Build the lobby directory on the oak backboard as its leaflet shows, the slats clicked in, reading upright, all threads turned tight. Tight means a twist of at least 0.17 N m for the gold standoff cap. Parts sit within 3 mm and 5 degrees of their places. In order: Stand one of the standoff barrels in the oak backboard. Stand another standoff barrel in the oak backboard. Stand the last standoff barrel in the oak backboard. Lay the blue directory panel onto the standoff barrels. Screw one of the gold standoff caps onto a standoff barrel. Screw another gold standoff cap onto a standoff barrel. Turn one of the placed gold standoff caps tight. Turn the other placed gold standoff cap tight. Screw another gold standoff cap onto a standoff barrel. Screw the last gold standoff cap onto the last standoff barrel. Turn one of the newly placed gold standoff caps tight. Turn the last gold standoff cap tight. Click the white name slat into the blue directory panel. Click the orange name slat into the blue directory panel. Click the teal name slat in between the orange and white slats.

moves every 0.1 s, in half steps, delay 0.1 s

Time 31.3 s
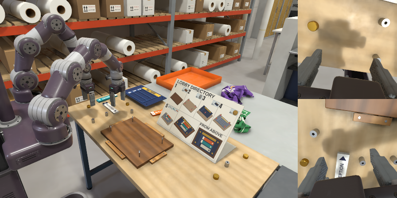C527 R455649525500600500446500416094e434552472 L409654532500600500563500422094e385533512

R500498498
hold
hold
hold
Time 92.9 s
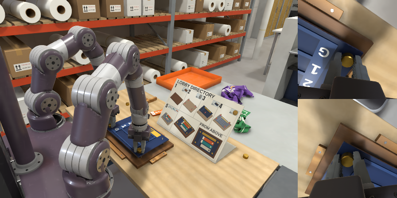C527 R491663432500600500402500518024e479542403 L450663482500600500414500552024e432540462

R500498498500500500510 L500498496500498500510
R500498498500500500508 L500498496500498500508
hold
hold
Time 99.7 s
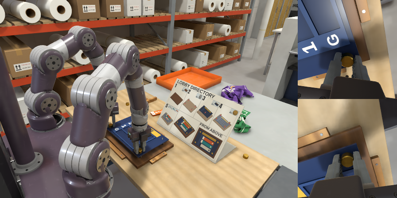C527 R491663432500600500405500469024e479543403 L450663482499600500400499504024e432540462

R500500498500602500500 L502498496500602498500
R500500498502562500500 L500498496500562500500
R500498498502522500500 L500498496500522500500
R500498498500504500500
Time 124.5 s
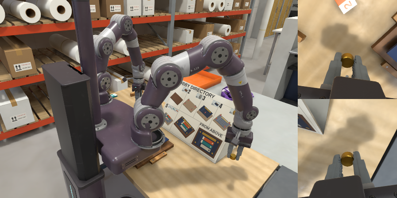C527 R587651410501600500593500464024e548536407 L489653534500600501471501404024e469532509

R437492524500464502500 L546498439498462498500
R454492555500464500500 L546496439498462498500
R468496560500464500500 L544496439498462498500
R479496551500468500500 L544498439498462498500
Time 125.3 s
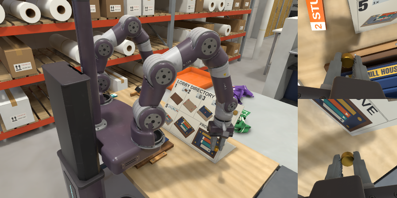C527 R575650423500600500600500499024e541532414 L510652508499600501527501404024e479532494

L544496437498462498500
L544496439498462498500
L546496439498462498500
L544496437498462498500
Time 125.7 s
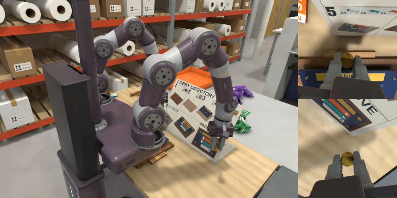C527 R575650423500600500600500499024e541532414 L520651494500600501553501415024e484533486

L542498437498462500500
L544498439498464500500
L546496439498464498500
L542496441498462498500
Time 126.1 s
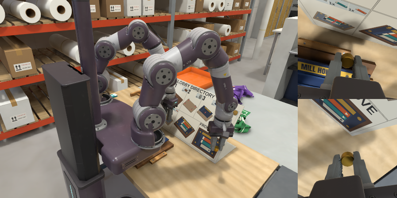C527 R575650423500600500600500499024e541532414 L530651481499600501574501433024e489536479

L535496450498462498500
L527498460498464498500
L515498477498478498500
hold
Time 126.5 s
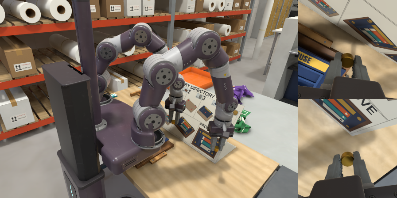C527 R575650422500600500600500499024e541532414 L536650473500600500588500452024e492538474

hold
hold
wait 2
R496498502
hold
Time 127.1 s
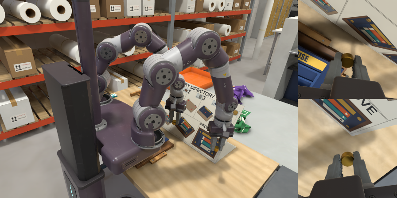C527 R575650423500600500600500499024e541532414 L536650473500600500588500452024e492538474

hold
R498496500
hold
hold
B499503500
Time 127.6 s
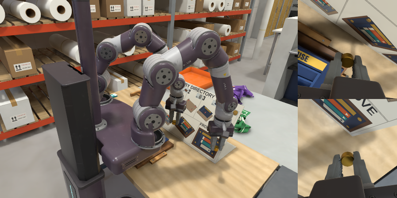C527 R575650423500600500600500499024e541532414 L536650473500600500588500452024e492538474

B496511500
B493523500
R490494505500500498500 B489534500
B485544501
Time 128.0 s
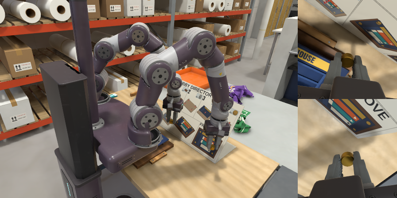C527 R568650428500600500600500499024e532532420 L529650478500600500588500452024e484537480

L494498502 B482552501
B481557500
B480559500
B480560501
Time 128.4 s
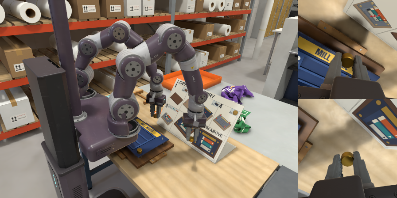C527 R545650442500600500600500499024e511532433 L506650492500600500588500453024e462538493

B481557501
B483552501
B485544500
B489534500
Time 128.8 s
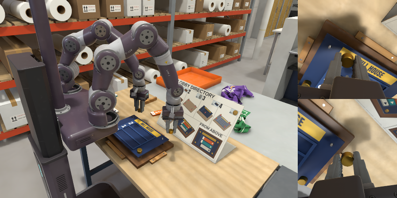C527 R525650455500600500600500499024e491532446 L485650505501600500588499453024e442538506

B492524500
B496512500
hold
hold
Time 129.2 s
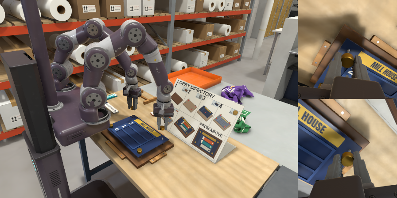C527 R519650459500600500600500499024e485532450 L480650509500600500588500453024e436538510

hold
hold
hold
R494508500 L494508500
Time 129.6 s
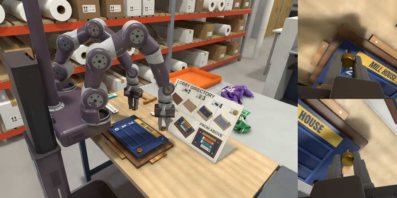C527 R519650459500600500600500499024e485532450 L480650508500600500588500453024e436538510

R494518496 L494518498
R496514496 L496514498
L496504500
hold
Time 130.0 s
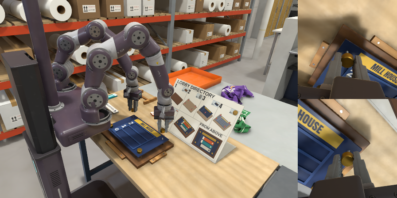C527 R519653458500600500600500499024e487534450 L480653508500600500588500453024e437539510

hold
L498498500
hold
R500510496 L498510496
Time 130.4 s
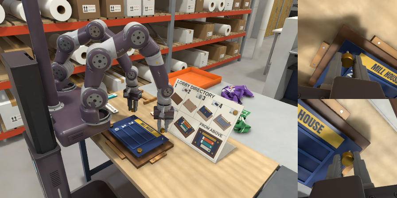C527 R519653458500600500600500499024e487534450 L480653508500600500588500453024e438539510

R501530490 L495530490
R501536488 L495536488
R501528492 L497528492
R498518498 L498518498
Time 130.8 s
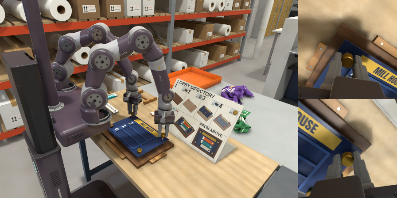C527 R520660456500600500600500499024e492539450 L480660506500600500588500453024e441544508

R496510500 L496510500
R496506500 L496508502
R496512500 L498508500
R496514500 L498506500
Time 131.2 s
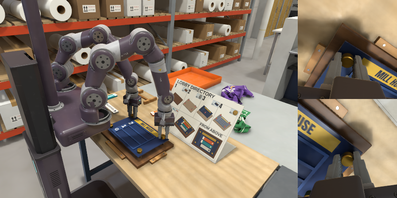C527 R520661456501600500600499499024e493540450 L479662506500600500588500453024e442545508

hold
hold
hold
R496506500
R496502500
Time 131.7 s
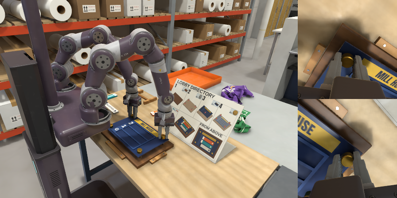C527 R520661456501600500600499499024e493540450 L479662506500600500588500453024e442545508

R496502498
R496502496
R494502496
R492502501
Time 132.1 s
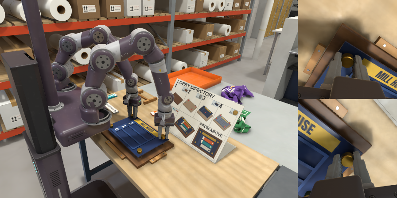C527 R520661456500600500600500499024e493540450 L479662506500600500588500453024e442545508

R494500502
R496498504
R498498504
R500498504
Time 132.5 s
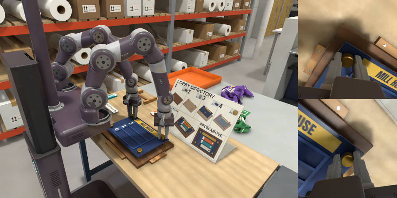C527 R519662456500600500600500499024e493540450 L479662506500600500588500453024e442545508

R502498502
hold
R502496498
hold
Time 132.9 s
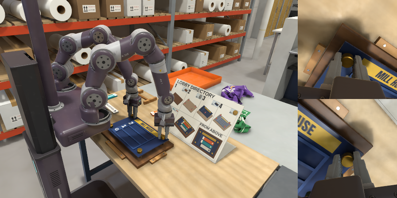C527 R520662456500600500600500499024e493540450 L479662506500600500588500453024e442545508

R500498496
R498498496
R498502498
R498508500
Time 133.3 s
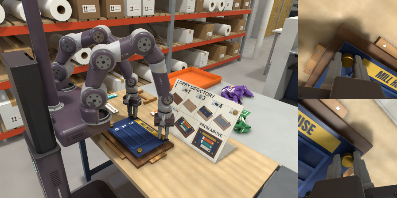C527 R520662456500600500600500499024e493540450 L479662506500600500588500453024e442545508

R498506500
hold
hold
R498504500500544500500 L498502500500540500500
R498504500500586500500 L498502500500582500500
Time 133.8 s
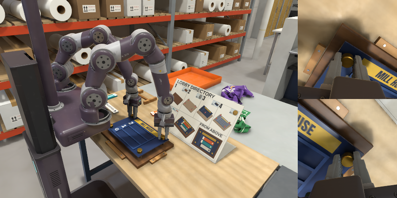C527 R520662456500600500600500495024e493540450 L479662506500600500586500449024e442545508

R498504500500602500500 L498504500500598498500
R498504500500604500500 L498504500500598498500
R498504500500604500500 L500502500500598500500
R498504500500602500500 L500502500502598500500
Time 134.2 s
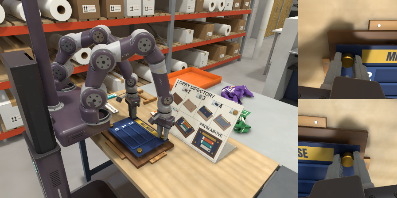C527 R519662456500600500569500427024e493540450 L479663506500600500531499405024e442545508

R498504500500602500500 L500502500502598500500
R498504500500604500500 L500502500502598500500
R498504500500604500500 L500502500500600498500
R498504500500604500500 L500502500500600498500
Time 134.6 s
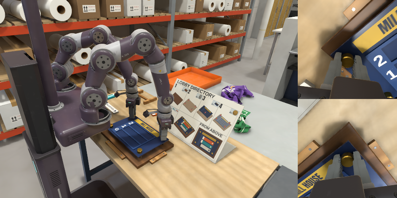C527 R519662456500600500498500400024e493540450 L479663506500600500459500409024e442545509

R498502502500602500500 L500502500502598498500
R498502502500602500500 L500502500502598500500
R498502500500604500500 L500502500502598498500
R500502500500604500500 L500502500502598498500
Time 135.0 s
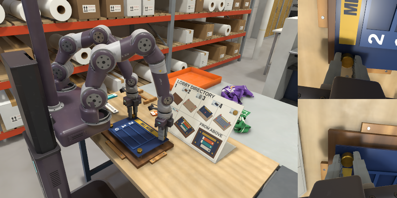C527 R519662456500600500429500429024e493540450 L479663506500600500408500460024e442546509

R500502502500604500500 L500502500502600498500
R500502502500602500500 L500502500502600498500
R500502502500602500500 L500502498500598498500
R500502502500604500500 L500502498500598498500
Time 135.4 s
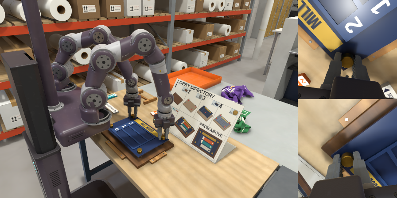C527 R520662456500600500400500500024e493540450 L480663506500600500406500533024e442546508

R500502500500604498500 L500502498500598498500
R500502500500604498500 L500502498500598498500
R500502500500604500500 L500502498500598498500
R500502500500596500500 L500502498500592498500
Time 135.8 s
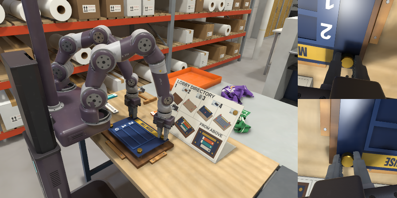C527 R520662456500600500429500570024e493540450 L480663506500600500452500588024e442546508

R500502502500560498500 L500502498500558498500
L500502500500522500500
R500502502500504500500
hold
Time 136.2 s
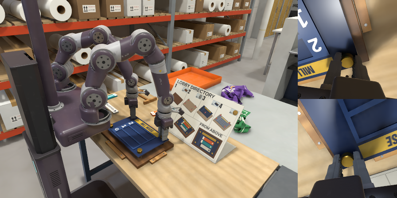C527 R520662456500600500458500591024e493540450 L480663506500600500485500599024e442546508

hold
R500502500500500500510 L500502500500500498510
R500502500500500500508 L500502500500500498508
L500502500500500500500
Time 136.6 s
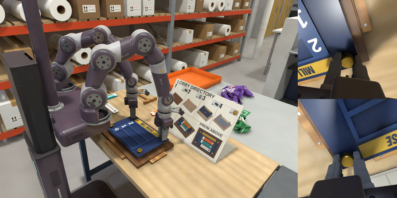C527 R520663456500600500458500591033e494541450 L480663506501600500485500599032e442546508

hold
R496498500500492498500 L496498500500492500500
R496498500500454498500 L494498500500454500500
R496498500500414500500 L496498500500414500500
